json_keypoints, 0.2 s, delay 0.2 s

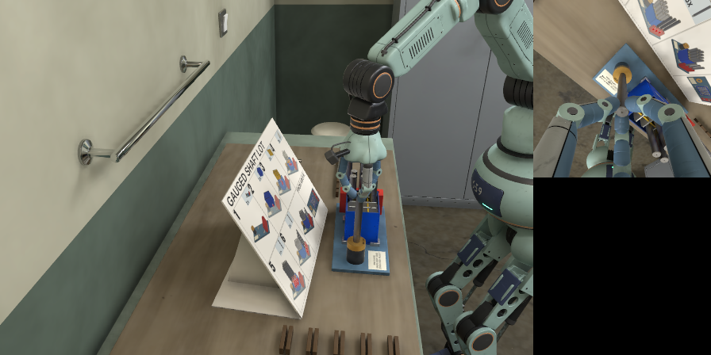R 521 217 201, 0 -1 -100, -8 -100 1, 10, tips 0 -12 146, 11 6 146, -13 7 146. Base. Camera 873 1106 750, -15 -87 -47, -98 18 -3
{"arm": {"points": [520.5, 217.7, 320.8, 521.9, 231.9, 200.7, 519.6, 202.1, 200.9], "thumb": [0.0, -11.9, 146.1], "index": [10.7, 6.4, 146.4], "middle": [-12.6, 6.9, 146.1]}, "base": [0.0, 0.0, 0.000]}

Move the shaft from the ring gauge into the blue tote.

{"arm": {"points": [518.3, 214.6, 362.6, 519.5, 229.0, 242.5, 517.2, 198.8, 242.7], "thumb": [0.0, 7.5, 134.6], "index": [-14.7, -8.1, 127.9], "middle": [12.0, -6.9, 128.6]}, "base": [0.2, 0.1, 0.000]}
